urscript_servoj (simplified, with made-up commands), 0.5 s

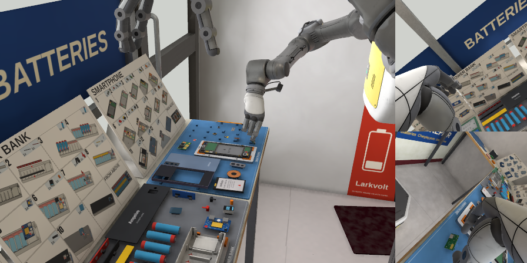R joints 39 65 -66 132 71 -45 -36, 445 -155 884, 17 4 -98, -20 98 0, 20, tips 15 25 122, 17 76 124, 7 47 80, -11 44 71. L joints 16 94 27 117 94 -94 33, 483 506 1346, 0 0 -100, -100 0 0, 104, tips 9 10 133, 25 -112 135, 6 -113 135, -11 -113 131. Torso joints 794. Base. Camera 299 1016 1464, 25 -87 -43, -96 -27 -1
right: servoj([0.6743, 1.1322, -1.1486, 2.3028, 1.2441, -0.7883, -0.6315])
right: rq_move(205)
right: set_thumb([0.015, 0.025, 0.122])
right: set_index([0.017, 0.076, 0.124])
right: set_middle([0.007, 0.047, 0.080])
right: set_ring([-0.011, 0.044, 0.071])
left: servoj([0.2803, 1.6382, 0.4689, 2.0399, 1.6335, -1.6423, 0.5704])
left: rq_move(0)
left: set_thumb([0.009, 0.010, 0.133])
left: set_index([0.025, -0.112, 0.135])
left: set_middle([0.006, -0.113, 0.135])
left: set_ring([-0.011, -0.113, 0.131])
set_torso([0.794])
set_base([0.000, 0.000, 0.0000])

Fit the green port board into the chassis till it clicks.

right: servoj([0.4839, 1.1332, -1.1258, 2.3670, 0.8337, -0.7013, -0.5249])
right: rq_move(206)
left: servoj([0.2830, 1.6417, 0.4629, 2.0378, 1.6341, -1.6386, 0.5697])
set_base([0.000, 0.000, 0.0003])
